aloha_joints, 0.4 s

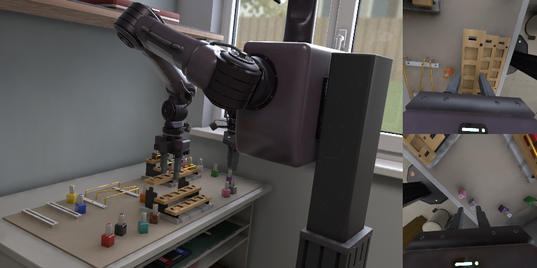R joints 110 59 -123 123 -71 0 -90, 387 -249 117, 0 0 -100, 87 -48 0, 29. L joints 113 8 -126 101 -54 16 -81, 440 16 115, 0 0 -100, -99 -14 0, 41. Torso joints 744. Base. Camera -401 857 470, 64 -75 -18, -74 -66 9
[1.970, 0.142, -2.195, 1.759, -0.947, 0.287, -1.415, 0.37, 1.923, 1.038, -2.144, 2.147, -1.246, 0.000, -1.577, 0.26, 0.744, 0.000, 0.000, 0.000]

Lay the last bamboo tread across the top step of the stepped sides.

[1.978, 0.133, -2.211, 1.761, -0.928, 0.291, -1.405, 0.32, 1.923, 1.038, -2.145, 2.147, -1.245, 0.000, -1.577, 0.26, 0.744, 0.000, 0.000, 0.000]
